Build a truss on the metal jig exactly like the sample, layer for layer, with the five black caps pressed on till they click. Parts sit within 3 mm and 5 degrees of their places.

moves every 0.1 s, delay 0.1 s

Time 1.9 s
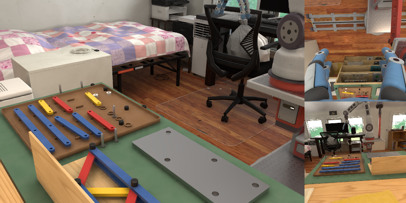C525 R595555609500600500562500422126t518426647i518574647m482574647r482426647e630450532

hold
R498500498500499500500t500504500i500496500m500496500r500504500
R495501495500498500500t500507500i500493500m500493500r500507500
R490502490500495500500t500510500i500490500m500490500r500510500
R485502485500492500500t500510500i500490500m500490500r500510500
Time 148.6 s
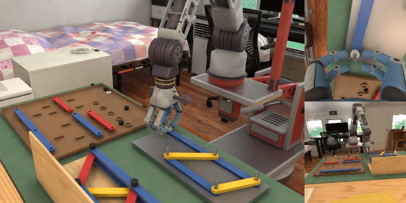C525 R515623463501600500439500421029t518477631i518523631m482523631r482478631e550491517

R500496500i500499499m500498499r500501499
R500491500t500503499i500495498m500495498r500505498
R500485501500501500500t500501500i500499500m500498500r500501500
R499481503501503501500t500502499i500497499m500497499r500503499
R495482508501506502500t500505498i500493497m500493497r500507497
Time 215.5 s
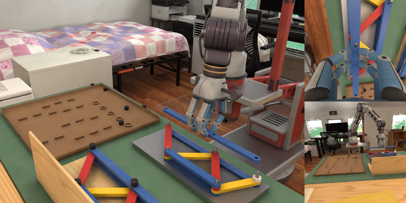C525 R541605431490599492424487437015t519485646i518516646m482516646r482485646e569489511

R502509499
R500505500
hold
hold
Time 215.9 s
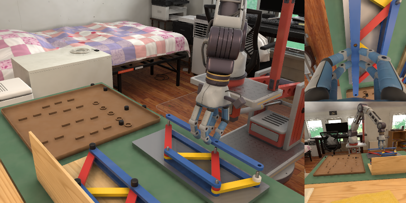C525 R543609431491599492423488437015t519485646i518516646m482516646r482485646e569491509

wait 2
R500500500
R500502500
R500504500
R500505500
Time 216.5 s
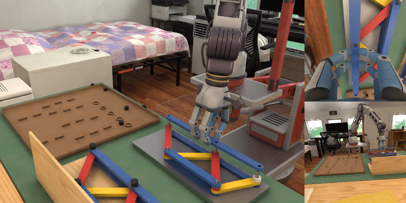C525 R543610431491599492423488437015t519485646i518516646m482516646r482485646e569491508

R500505500
R500506500
R500506500
R500506500
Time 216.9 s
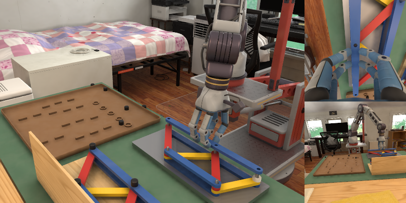C525 R543612431491599492423488437015t519485646i518516646m482516646r482485646e568492508

R500506500
R500506500
R500506500
R500506500
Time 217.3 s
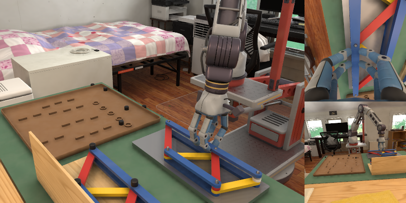C525 R543615431491599492423488437015t519485646i518516646m482516646r482485646e568493506

R500505500
hold
R500500500
Rt500513495m500485495r500515494
R500500500
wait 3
Rt500506497i500492497m500492497r500508497
Rt500500499i500499500m500499500r500501500
Rt500499500i500501500m500501500r500499500
hold
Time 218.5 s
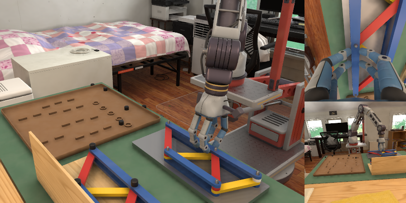C525 R543615431491599492423488437018t519484646i518518646m482517647r482483646e568493506

Rt500499500i500501500m500501500r500499500
Ri500501500m500501500
Rt500495500i500505500m500505500r500495500
Rt500494500i500505500r500495500
hold
Rt500498500i500501500
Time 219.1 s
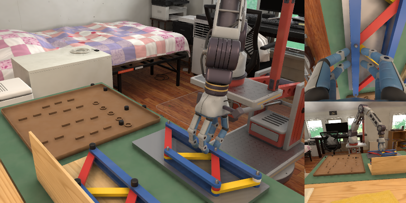C525 R543615431491599492423488437028t519478646i518523646m482522647r482479646e568493506

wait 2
R500496500m500499500
R500491500t500504499i500494499m500493498r500506499
R499484501t500501500i500499500m500499500r500501500
R498480502t500503499i500496499m500496499r500504499
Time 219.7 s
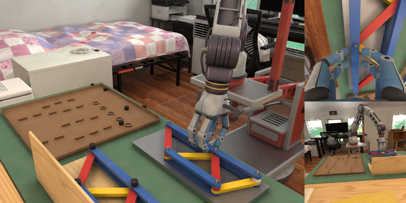C525 R543613431491599492423488437026t519479646i518521646m482519646r482480646e568492507

R493480509t500499501i500501501m500503501r500498501
R487484516501501500500
R480488525502501500500
R475490532502500501500m500501500r500499500
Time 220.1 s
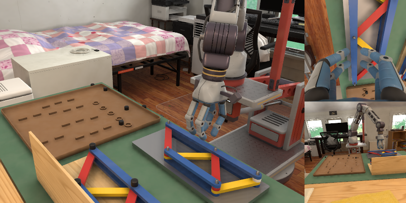C525 R540606435491599492423488437026t519479647i518521647m482520646r482479647e568488512

R470493539502500501500
R468495541502500500500
R466497542503500500500
R466498543503501501500
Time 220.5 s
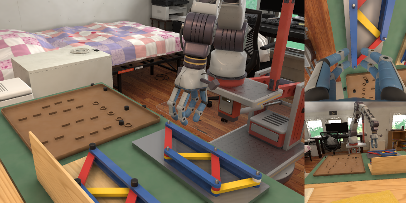C525 R528603450491599494423489437027t519478647i518521647m482521646r482479647e564483521

R466500544503501501500
R466500544
R466500543503500500500
R466500543503500501500
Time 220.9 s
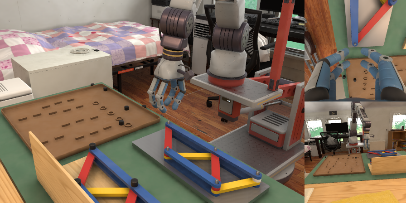C525 R514603468490599498423491437027t519478647i518521647m482521646r482479647e559480530

R466500543503500501500
R466500544503501501500
R466500543
R466499543502500501500
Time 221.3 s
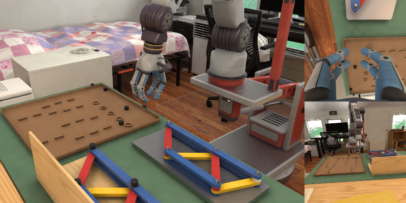C525 R500603487490599501422493437027t519478647i518521647m482521646r482479647e554478538

R466500543503500501500
R466500543
R466500543503501500500
R466500544503501501500
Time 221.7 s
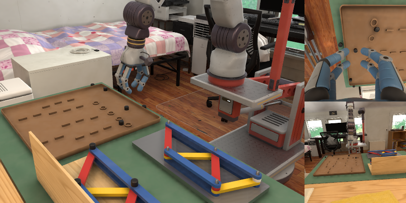C525 R486603505489599504422494437027t519478647i518521647m482521646r482479647e549478545

R467500543503500501500
R467499543503500501500
R466500543
R466501544503501501500
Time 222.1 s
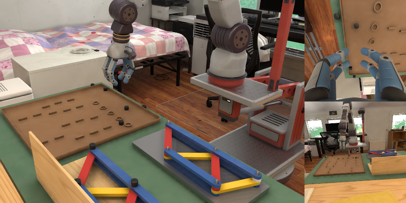C525 R472602524489599508422496437027t519478647i518521647m482521646r482479647e543479551

R466500543
R466501543503500501500
R466502543503500501500
R466504543503500500500
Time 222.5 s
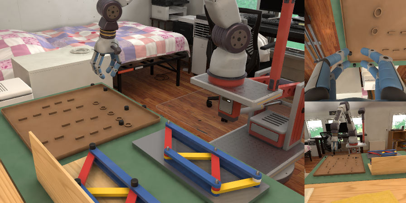C525 R457602542488599510422497438027t519478647i518521647m482521646r482479647e535482558

R467507542502501500500
R469511540502501501500
R474515534503500501500
R479519527
